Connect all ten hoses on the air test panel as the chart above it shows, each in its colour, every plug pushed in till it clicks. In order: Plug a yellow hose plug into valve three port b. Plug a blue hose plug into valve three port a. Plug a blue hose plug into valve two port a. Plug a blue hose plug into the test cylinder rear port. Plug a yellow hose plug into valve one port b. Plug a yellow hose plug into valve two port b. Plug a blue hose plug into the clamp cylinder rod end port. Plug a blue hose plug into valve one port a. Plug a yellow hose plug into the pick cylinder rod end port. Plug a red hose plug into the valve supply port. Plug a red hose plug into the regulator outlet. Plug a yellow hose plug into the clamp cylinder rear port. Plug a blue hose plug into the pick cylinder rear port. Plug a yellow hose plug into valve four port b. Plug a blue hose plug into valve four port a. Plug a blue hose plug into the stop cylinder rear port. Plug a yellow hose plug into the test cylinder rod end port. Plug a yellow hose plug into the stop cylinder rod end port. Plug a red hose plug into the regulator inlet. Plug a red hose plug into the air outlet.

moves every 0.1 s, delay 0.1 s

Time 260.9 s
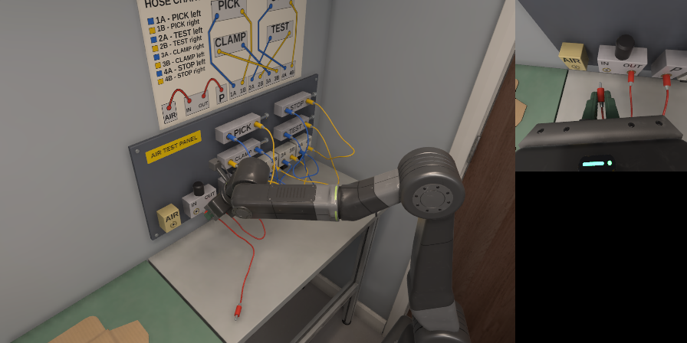C534 R466663435450579536559500580012e577591376

R490519512501513500500
R493513508
R497506505
hold
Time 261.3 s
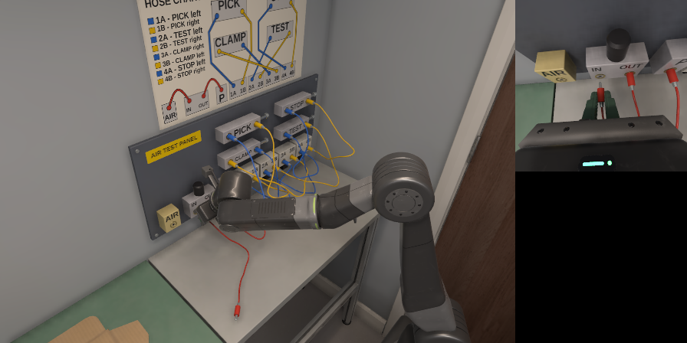C534 R462670439457579544571500570012e567595378

R502499500
hold
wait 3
R500499500
R498499502
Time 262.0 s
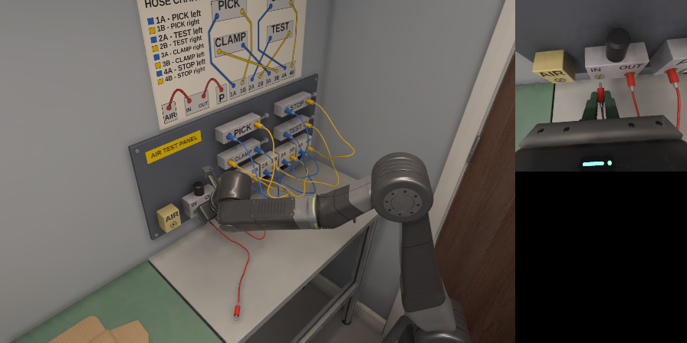C534 R462671440457579544571500570012e567595379

R497499503
R498499504
R498499503
R497499503
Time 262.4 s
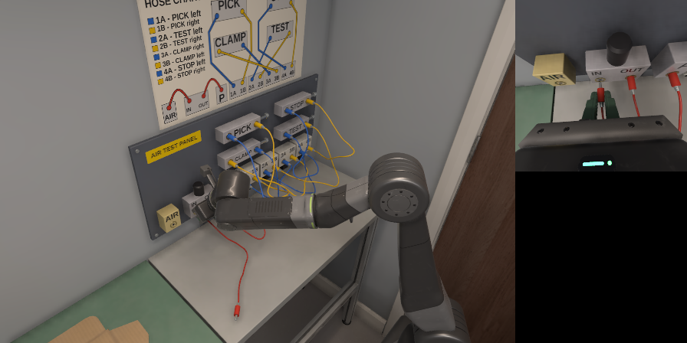C534 R460670441457579544571500570012e565596379

R497499503
R498499503
R498499503
R497499504
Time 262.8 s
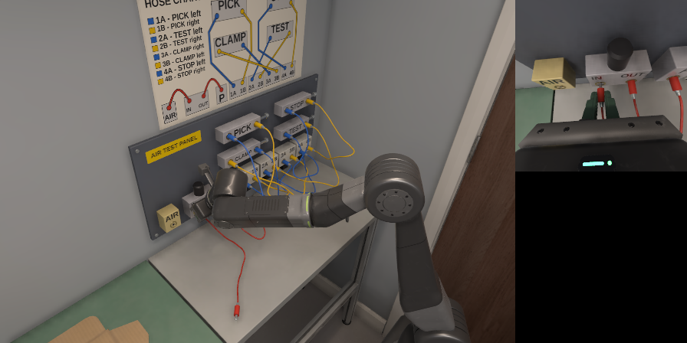C534 R459670442457579544571500570012e564597380

R496499505
R496499505
R496499505500500501500
R495499506
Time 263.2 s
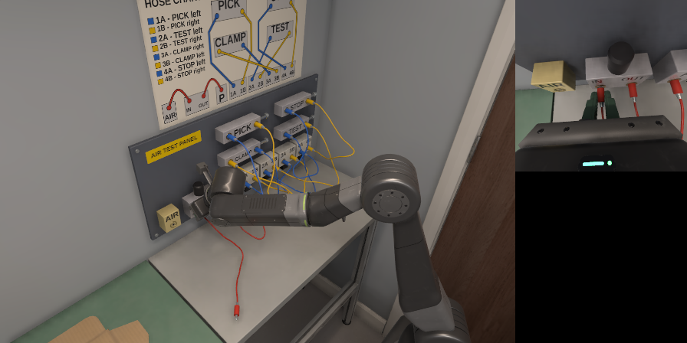C534 R458670443457579544571500570012e562598381

R494500506
R494499506
R500500501500500500500
R500500501501500501500
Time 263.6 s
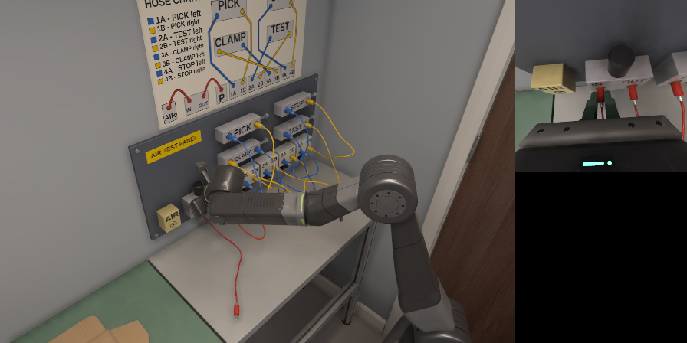C534 R457670444458580543571500570012e561598381

hold
hold
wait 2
R501499500
hold
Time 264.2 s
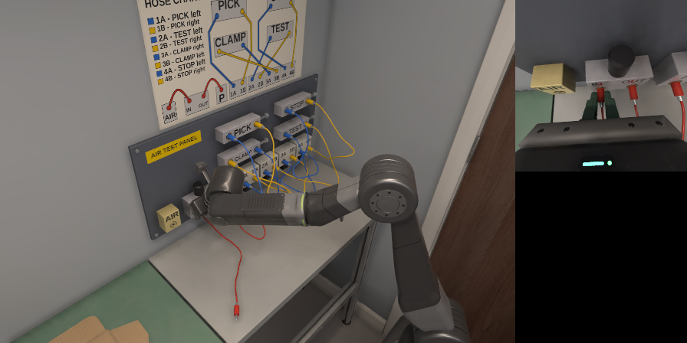C534 R457670444457579544571500570012e562598381

hold
hold
R501499500500500500516
hold
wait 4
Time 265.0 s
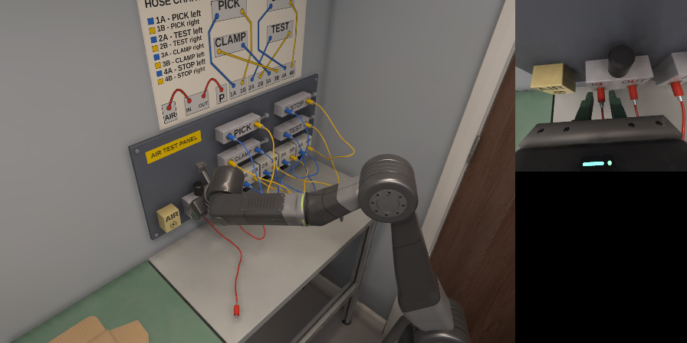C534 R457670444457579544571500570028e562598381

hold
R503497498
R507493494500499501500
R513487487500495501500
R520481479500488501500
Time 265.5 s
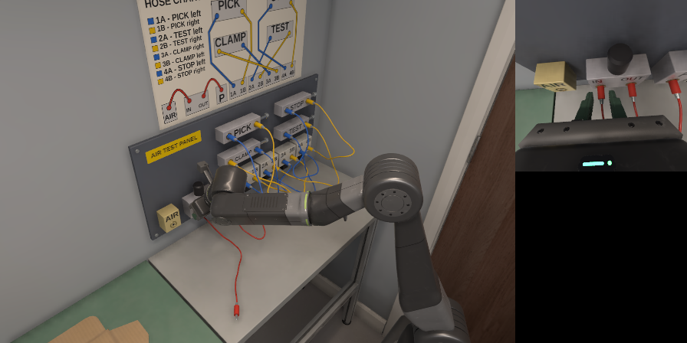C534 R458669443457579544571500570028e564597380

R524478473500481500500
R524478469500475500500
R520481468500471500500
R517485469500470500500
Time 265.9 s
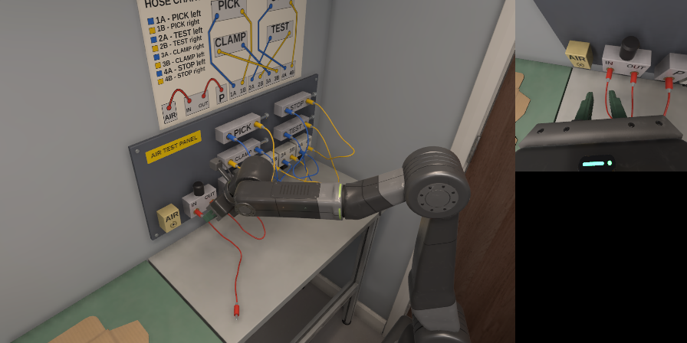C534 R468660430444578528545500589028e579590376

R515487469500470500500
R514488469499469499500
R513488468499467499500
R513488468500466500500
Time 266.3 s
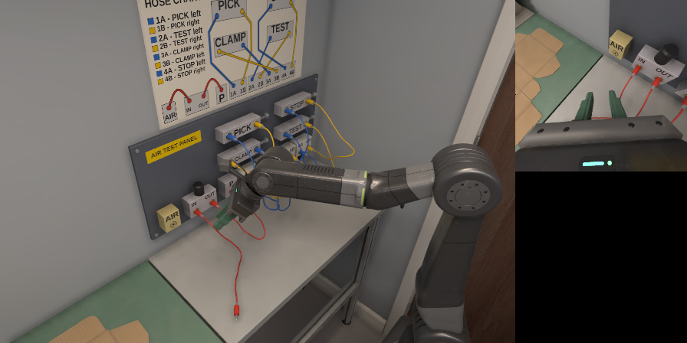C534 R475654416438578500500500600028e591588374

R512490467500466500500
R512491466499465500500
R512495466499465499500
R513499466499465499500
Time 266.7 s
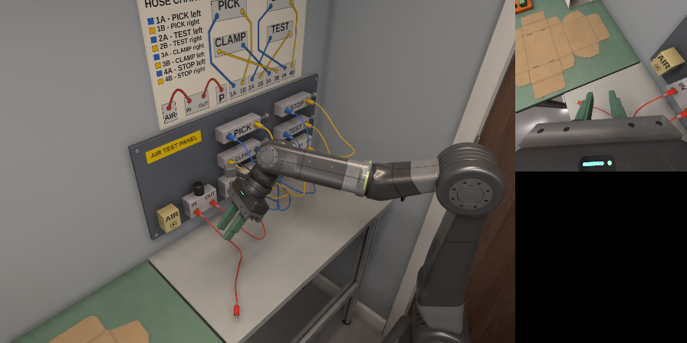C534 R479650403444578473456500590028e592587374

R513507467499465499500
R512515470500465500500
R510525474500466500500
R508533480499467499500
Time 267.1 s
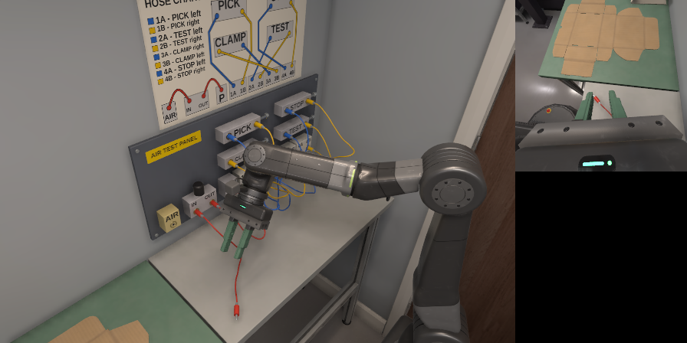C534 R485654388469579447413499550028e586589376

R505541487499467499500
R503546493500469500500
R502547497500476500500
R502544499500487500500
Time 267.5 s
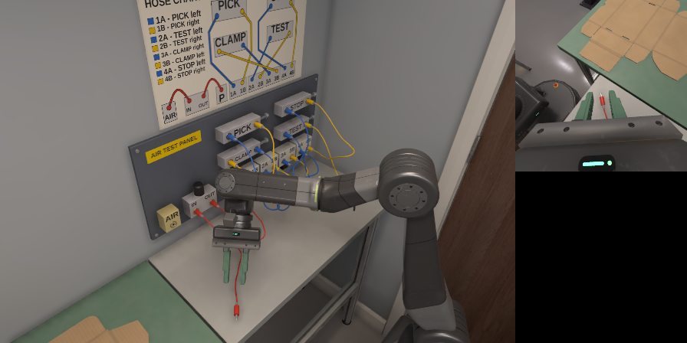C534 R487673383497578438400500505028e570594380

R502535500500495500500
R502523500
R501512500
R501504500
